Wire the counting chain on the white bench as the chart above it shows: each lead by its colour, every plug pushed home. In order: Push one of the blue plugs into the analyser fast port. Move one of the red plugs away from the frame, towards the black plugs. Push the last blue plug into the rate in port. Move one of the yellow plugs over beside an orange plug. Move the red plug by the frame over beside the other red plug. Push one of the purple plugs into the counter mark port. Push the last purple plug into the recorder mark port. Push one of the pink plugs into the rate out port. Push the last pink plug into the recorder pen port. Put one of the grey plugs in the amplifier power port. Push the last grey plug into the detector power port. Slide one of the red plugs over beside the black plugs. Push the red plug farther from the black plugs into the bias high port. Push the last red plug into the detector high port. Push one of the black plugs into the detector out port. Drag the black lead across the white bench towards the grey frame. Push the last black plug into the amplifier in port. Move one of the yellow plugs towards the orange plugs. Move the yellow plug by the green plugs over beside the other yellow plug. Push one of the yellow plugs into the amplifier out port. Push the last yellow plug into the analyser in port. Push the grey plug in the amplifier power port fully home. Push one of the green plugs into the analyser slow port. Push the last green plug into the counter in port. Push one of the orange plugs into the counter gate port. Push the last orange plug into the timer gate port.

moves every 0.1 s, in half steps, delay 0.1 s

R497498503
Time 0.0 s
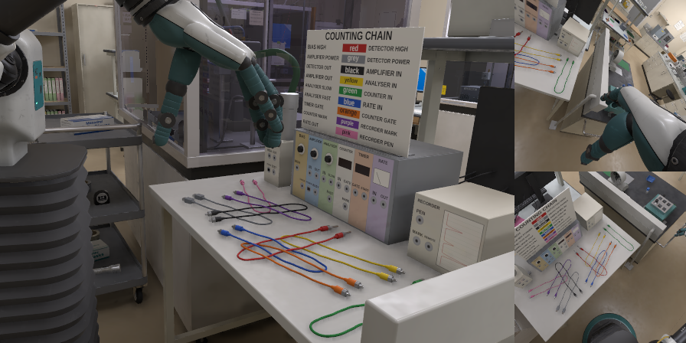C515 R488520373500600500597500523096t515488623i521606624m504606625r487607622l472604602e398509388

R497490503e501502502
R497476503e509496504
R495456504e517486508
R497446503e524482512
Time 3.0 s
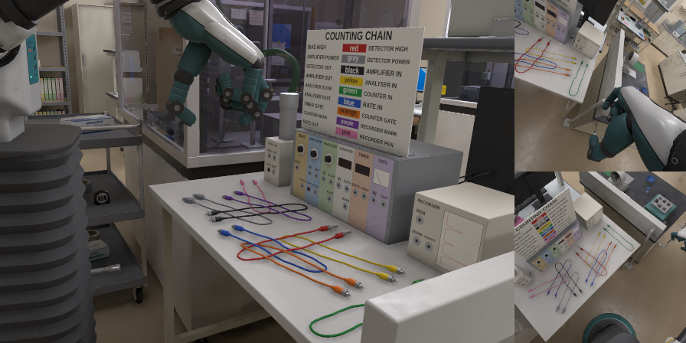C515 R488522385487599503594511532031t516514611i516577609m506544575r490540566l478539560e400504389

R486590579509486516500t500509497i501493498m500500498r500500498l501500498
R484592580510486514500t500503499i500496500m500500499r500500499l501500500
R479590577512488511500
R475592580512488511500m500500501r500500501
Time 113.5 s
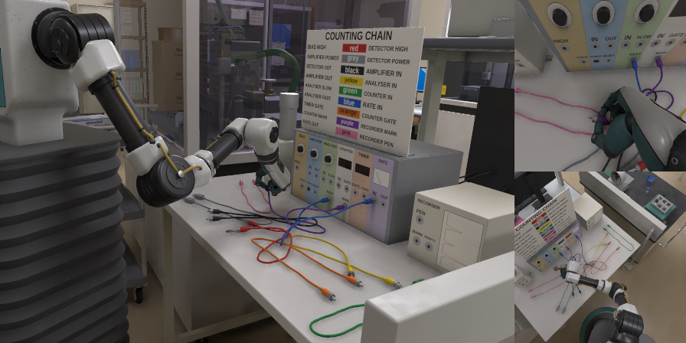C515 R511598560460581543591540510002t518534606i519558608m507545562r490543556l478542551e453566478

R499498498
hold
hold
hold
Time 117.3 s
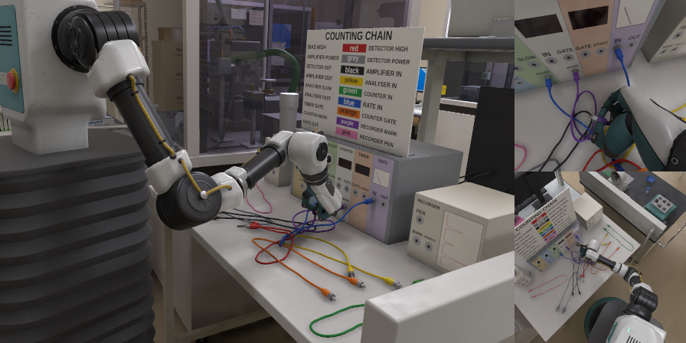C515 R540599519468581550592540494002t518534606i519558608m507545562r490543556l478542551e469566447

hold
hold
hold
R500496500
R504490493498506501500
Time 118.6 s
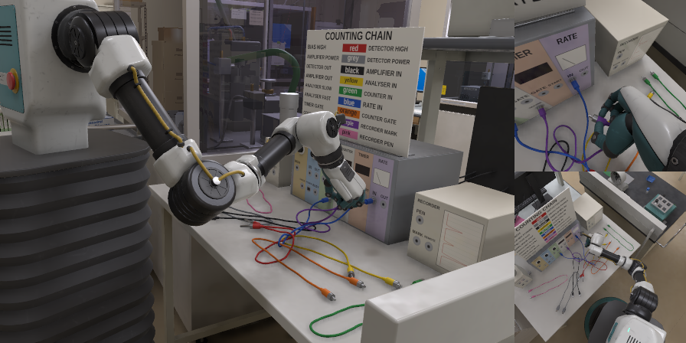C515 R555586503492586551585533459002t518534606i519558608m507545562r490543556l478542551e477558437

R570530432503550497500
R574550441510550499500i501493496m500500501
R575558451515548500500t501508496
R570556463516544499500t501509496i502491495
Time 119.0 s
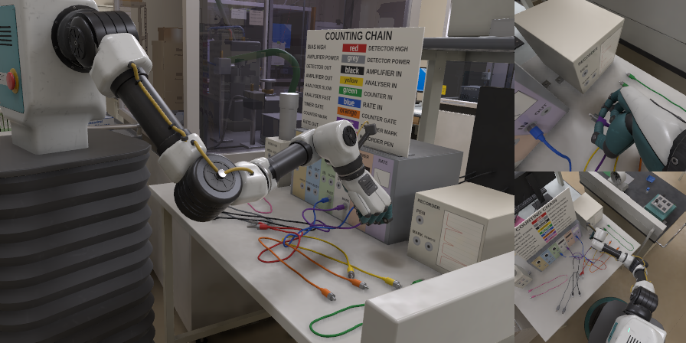C515 R570591489511584553567533433002t518534606i518558608m507545562r490543556l478542551e480556437

R559548474516538497500t501510495i502490494
R544534485512528497500t500512494i502489493
R525522493508518498500t501513493i502488492
R512508497504510499500t500511495i502490494
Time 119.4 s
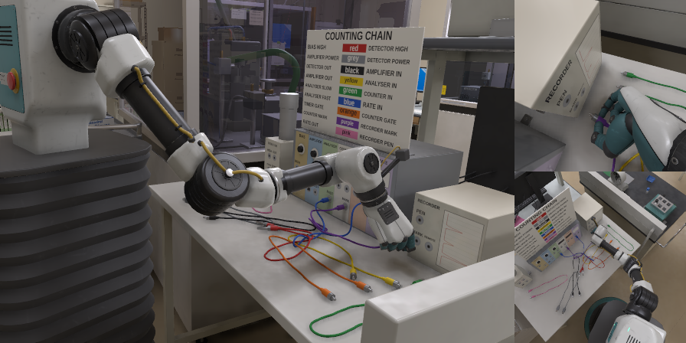C515 R584602483526578557547541422002t518534606i518557608m507545563r490543556l478542551e483556445

Rt500507497i501493496m500500499
Rt500505498i500494497
hold
hold
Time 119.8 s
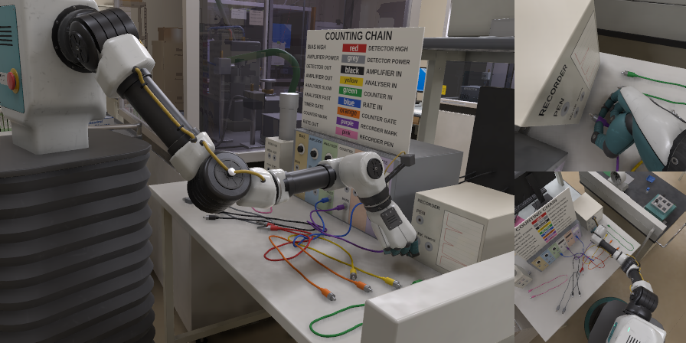C515 R586603482529577557544542421001t518535606i518557608m507545562r490543556l478542551e483556447

hold
hold
hold
R504500505499496502500
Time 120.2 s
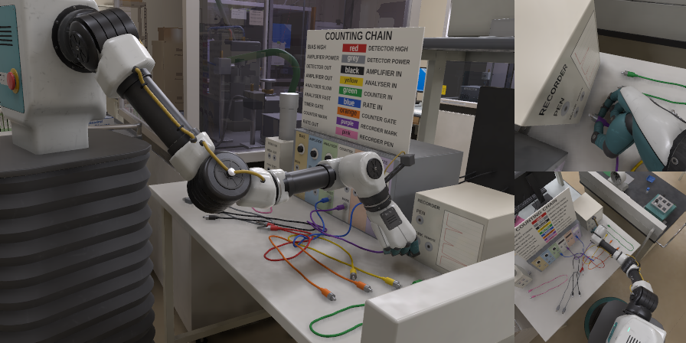C515 R586603482529577557544542421002t518534607i519557608m507545562r490543556l478542551e483557447

R509506510499492504500
R512508511497490505500
R512508511497492505500
R512504511497494503500
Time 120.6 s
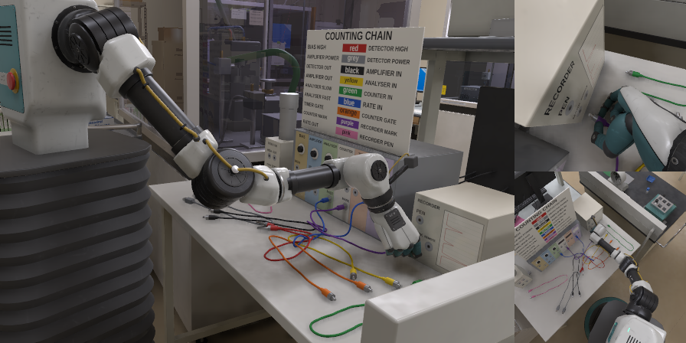C515 R587605484524578557546543422002t518534607i519557608m507545562r490543556l478542551e485556451

R512498511
R508496506
R506494505
R503496503
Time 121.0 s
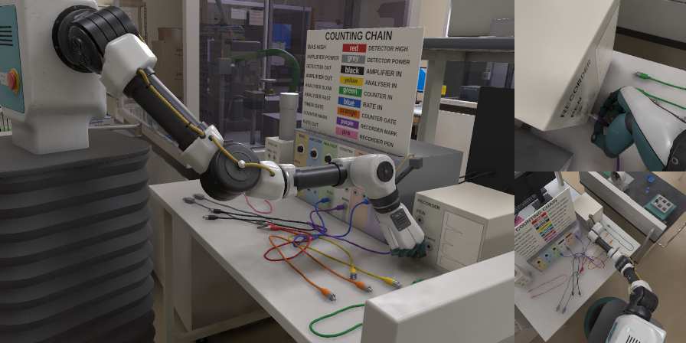C515 R590606486521579557548542423002t518534607i519557608m507545562r490543556l478542551e488554457

R505492503
R504490501
R508482498t501506497i501494496m500500501
R510476497t502508496i501492495
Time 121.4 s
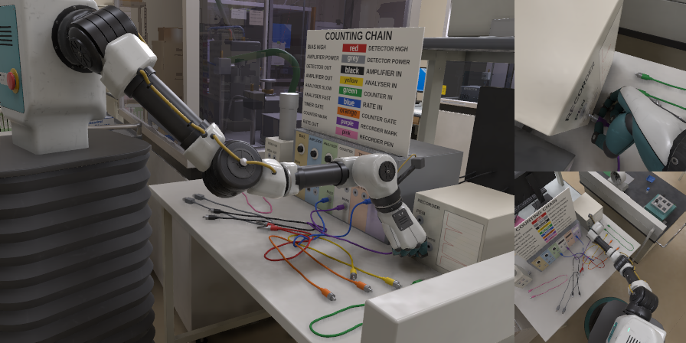C515 R591606486521579557547542423002t517534607i519557608m507545562r490543556l478542551e489553458

R510474499t502509495
R506480500t502511495i501490494
Rt503512494i502489493
Rt503513493i503488492
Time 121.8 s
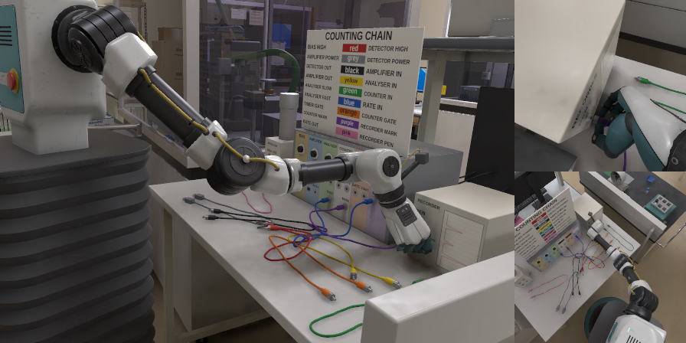C515 R593603485521580557547542423002t517534606i518558608m507545563r490543556l478542551e490552458

hold
Ri499487491
Rt500507497i496496499
Ri498495498
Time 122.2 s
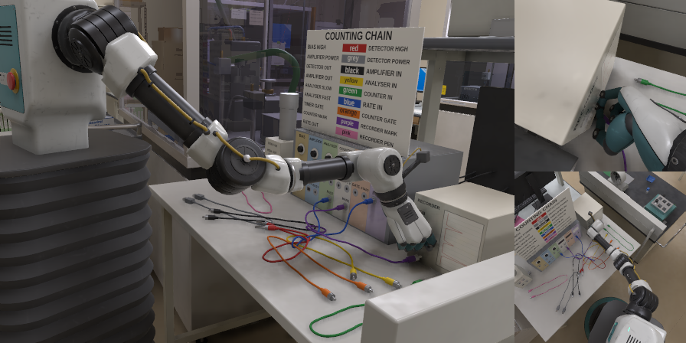C515 R593602485522579557548542423000t518541603i523551604m507545563r490543556l478542551e490552459

Rt502508496i501493497
Rt500502502i499499502m500499511r500497510l501497509
hold
Rt501500500i499500501
